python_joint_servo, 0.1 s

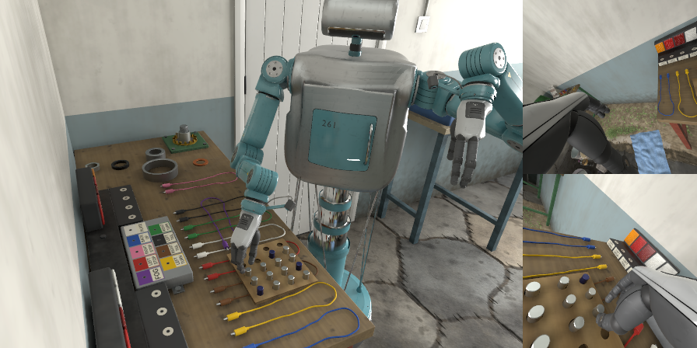R joints 35 12 -29 90 1 -80 45, 576 -160 892, 5 7 -100, 96 -27 3, 13, tips 15 28 124, 15 67 125, 6 44 74. L joints 83 50 -42 113 65 -107 46, 489 265 1215, 0 0 -100, -100 0 0, 96, tips 15 12 123, 21 -106 124, 4 -106 125. Torso joints 356. Base. Camera 1286 83 1578, -84 -25 -49, -30 95 3
right.servo_j([0.611, 0.201, -0.503, 1.570, 0.013, -1.391, 0.786])
right.gripper.move(0.013)
right.move_thumb(0.015, 0.028, 0.124)
right.move_index(0.015, 0.067, 0.125)
right.move_middle(0.006, 0.044, 0.074)
left.servo_j([1.448, 0.866, -0.727, 1.972, 1.127, -1.863, 0.810])
left.gripper.move(0.096)
left.move_thumb(0.015, 0.012, 0.123)
left.move_index(0.021, -0.106, 0.124)
left.move_middle(0.004, -0.106, 0.125)
torso.move(0.356)
base.move(0.000, 0.000, 0.000)

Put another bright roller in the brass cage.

right.servo_j([0.613, 0.215, -0.540, 1.542, 0.019, -1.356, 0.824])
right.gripper.move(0.012)
right.move_thumb(0.015, 0.028, 0.125)
left.servo_j([1.451, 0.865, -0.726, 1.971, 1.129, -1.865, 0.810])
